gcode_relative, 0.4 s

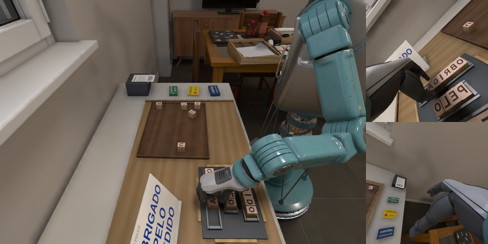R 477 74 448, 0 0 -100, 100 0 0, 96, tips 15 -12 123, 21 106 124, 4 106 125. L 167 645 53, 0 0 -100, -84 -54 0, 21, tips 15 -21 124, 15 -70 126, 6 -44 66. Base. Camera 83 921 555, 42 -65 -64, -84 -54 -1

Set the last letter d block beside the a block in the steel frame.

T2 G91 G1 X44.2 Y-57.2 Z27.2 A0.0 B0.1 C10.1 S21.1
T2 M100 (thumb) -0.1 -1.3 0.0
T2 M100 (middle) 0.0 0.1 5.3
